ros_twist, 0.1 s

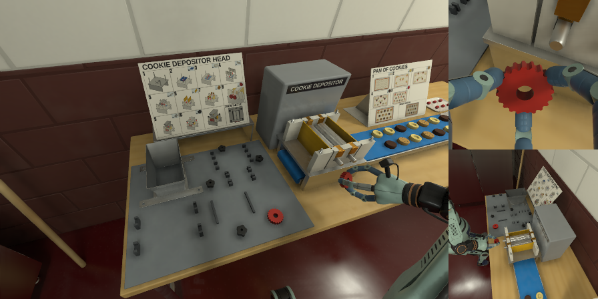R 302 -318 913, 79 27 -56, 6 -93 -36, 45, tips 0 -29 146, 27 16 146, -26 16 146. Base. Camera 56 186 1437, 68 -21 -70, -29 -96 0

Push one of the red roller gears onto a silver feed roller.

twist: {linear: {x: 0.017, y: -0.113, z: 0.033}, angular: {x: 0.71, y: -0.71, z: -0.77}}
gripper: {position: 0.030}
thumb: {thumb_x: 0.000, thumb_y: 0.000, thumb_z: 0.000}
index: {index_x: 0.000, index_y: 0.000, index_z: 0.000}
middle: {middle_x: 0.000, middle_y: 0.000, middle_z: 0.000}
cmd_vel: {linear: {x: 0.000, y: 0.000}, angular: {z: 0.00}}
